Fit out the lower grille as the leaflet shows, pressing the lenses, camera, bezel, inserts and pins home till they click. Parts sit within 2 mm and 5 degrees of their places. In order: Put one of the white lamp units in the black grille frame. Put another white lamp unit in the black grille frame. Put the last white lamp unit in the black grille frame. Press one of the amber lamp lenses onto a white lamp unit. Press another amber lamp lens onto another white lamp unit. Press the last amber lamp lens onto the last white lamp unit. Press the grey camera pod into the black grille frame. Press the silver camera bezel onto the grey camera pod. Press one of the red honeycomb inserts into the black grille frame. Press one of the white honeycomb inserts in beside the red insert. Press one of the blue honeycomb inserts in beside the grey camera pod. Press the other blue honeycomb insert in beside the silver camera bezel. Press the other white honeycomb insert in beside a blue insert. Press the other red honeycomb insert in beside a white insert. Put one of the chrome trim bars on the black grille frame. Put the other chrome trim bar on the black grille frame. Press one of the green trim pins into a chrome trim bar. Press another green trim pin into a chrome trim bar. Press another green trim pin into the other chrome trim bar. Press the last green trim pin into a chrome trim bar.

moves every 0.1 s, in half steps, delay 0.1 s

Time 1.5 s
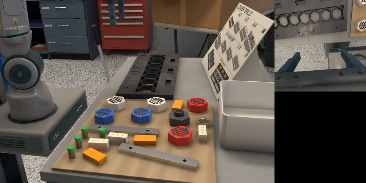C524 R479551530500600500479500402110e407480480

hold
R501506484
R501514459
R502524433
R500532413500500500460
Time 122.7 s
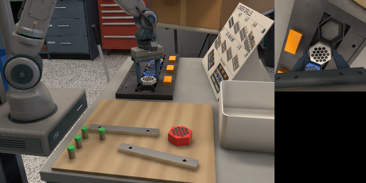C524 R506605513501600500406501465065e444489487

R505462471500486500500
R510464443500476500500
R514476418500468500503
R517488403500464502500
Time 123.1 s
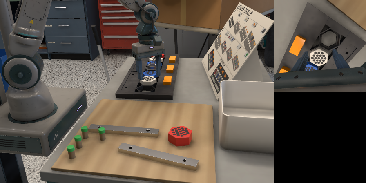C524 R507599505501600500412501453065e440487484

R516492399500462502500
R518494399498462500500
R519496401498462500500
R517496401500462500500
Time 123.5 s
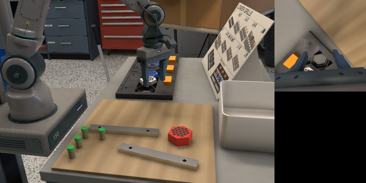C524 R511597484501600500427500431068e440487476

R517496401500462500500
R517496401500462500500e511508457
R517496401498462500500
R519496401498464500500
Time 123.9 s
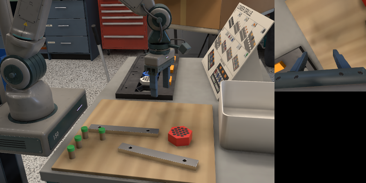C524 R515596463500600500449500414068e442488469

R517496403500464500500
R517496401500462500500
R516496399500462500500
R517496401498462500500
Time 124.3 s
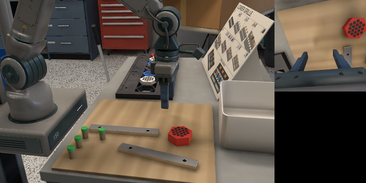C524 R519595442500600500474500403068e445491460

R519498403498462500500
R517500405500464500500
R515506412500468500500
R509516437498476500500
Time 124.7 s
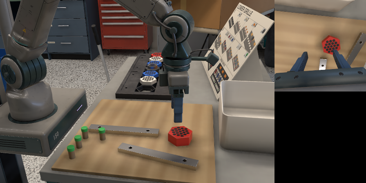C524 R523595422500600500501500400068e449495450

R506524468498486500500
R502518489
hold
R500500500
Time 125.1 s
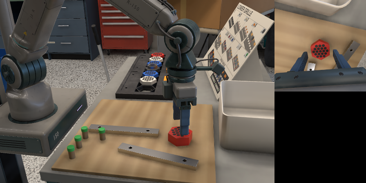C524 R524599415500600500510500400068e452499444

hold
hold
hold
R500512500
R500526500502498498500
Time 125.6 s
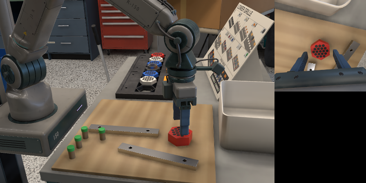C524 R524599415500600500509500400068e452499444

R500532500
R498526500
R500514502
R500506502
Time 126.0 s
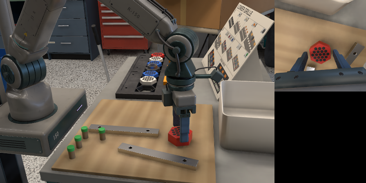C524 R524604415501600500510500401068e453501443

R500502500
hold
R500500500500500500460
R500500500500500500460
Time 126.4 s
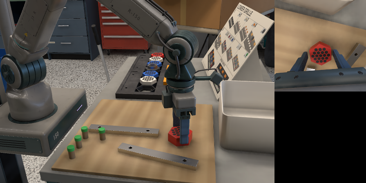C524 R524605415501600500510500401068e454501443

R500500500500500500460
R500500500500500500490
R500500500500500500490
R500500500500500500490
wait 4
R499474506500494500500
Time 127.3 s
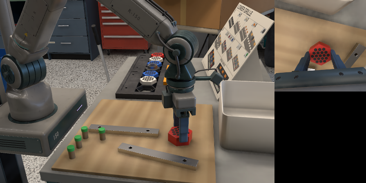C524 R524605415501600500510500401053e454501443

R495450519500488500500
R487444551500482500500
R480460583500476500500
R476476602500472500500
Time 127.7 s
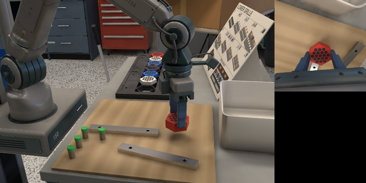C524 R522596422501600500520500402053e450497446

R475488608500472500500
R473496609500472502500
R473498609500472502500
R473498609500474500500
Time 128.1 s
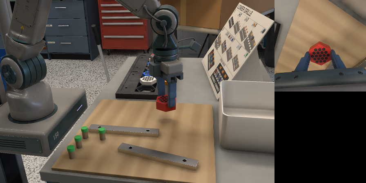C524 R516594445501600500540500408053e443490456

R475498608502474500500
R475498608502472500500
R475498608500472502500
R473498609500472502500
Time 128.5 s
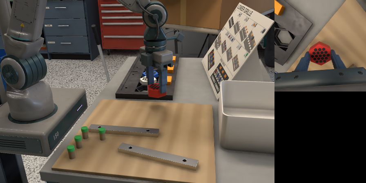C524 R511594468501600500557500418053e438487464

R475500608500472500500
R476504604500474500500
R477508596500476500500
R484518568500484502500
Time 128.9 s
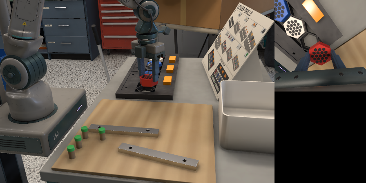C524 R506594488501600499571499429053e435485471

R490524536502490502500
R498518513
hold
hold
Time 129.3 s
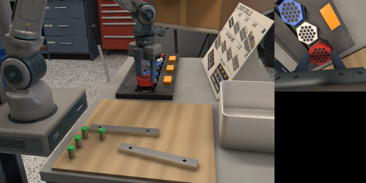C524 R503598498500600500577500436053e438486472

hold
R498512498
R496526499500500498500
R498530500
R498526500
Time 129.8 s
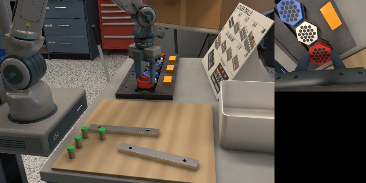C524 R503601497500600500577500436053e439487472

R500526500
R500526500
R500524502e521508490
R498526502e521508490
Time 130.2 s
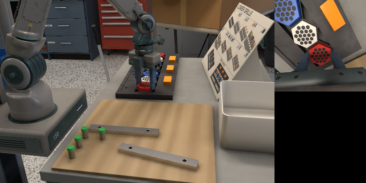C524 R503606497501600500577500436053e443488472

R498526502e516508497
hold
R500512500
R500498500
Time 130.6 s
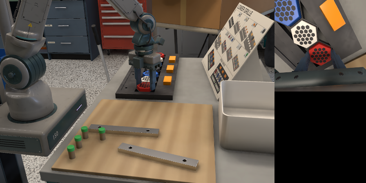C524 R503606497501600500577499436053e443488471

R498496500
hold
hold
hold
R500496502500500500512
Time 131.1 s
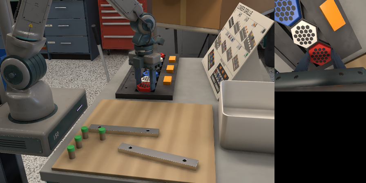C524 R503606497501600500577500436053e443488471

hold
hold
hold
R499488494500504500500
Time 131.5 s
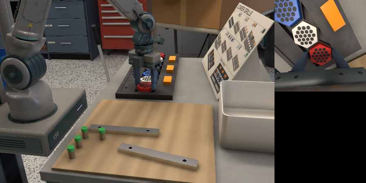C524 R503605498501600500577499436065e442488471

R495464485500512500500
R489454463502522500500
R485464438502530500500
R481478418500536502473
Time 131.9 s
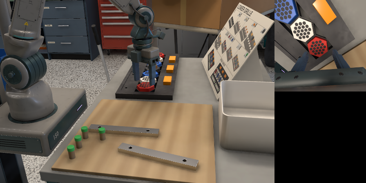C524 R501599492501600501569500428065e437486471

R478488412500538502500
R476494411500538500500
R476496411498538500500
R478496411498538500500
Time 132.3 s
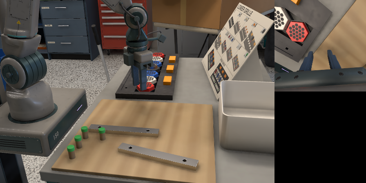C524 R497596474501600501547500412038e429483470

R478498411500538500500
R478498411500538500500
R476496411498538502500
R476496411498538502500
